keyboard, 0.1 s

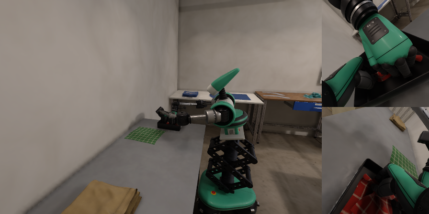R 130 644 1504, 4 100 9, -39 10 -91, 0, tips 15 40 123, 16 56 125, 4 55 124, -13 51 123, -27 52 109. L 41 643 1543, 4 99 11, -35 12 -93, 0, tips 12 -47 121, 18 -59 126, 4 -52 123, -12 -50 121, -28 -52 110. Base. Camera 681, 0 29 96, 100 1 0

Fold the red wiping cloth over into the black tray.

R> r1 w1 z2 thumb -1 -19 5 index 0 13 3 middle -1 9 1 ring 1 5 0 little 1 6 0 L> w1 z3 thumb -1 19 5 index 1 -12 3 middle 0 -3 1 ring 0 -4 0 little 0 -6 0
